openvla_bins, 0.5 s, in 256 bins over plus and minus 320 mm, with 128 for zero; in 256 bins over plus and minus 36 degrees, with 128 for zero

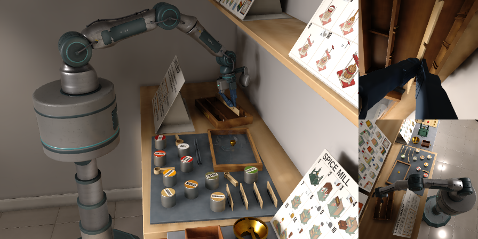R 271 -68 1899, 18 92 35, 93 -27 23, 0. Base. Camera 847, -4 -90 -43

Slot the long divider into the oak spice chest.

128 131 130 130 128 129 0 128 128 128
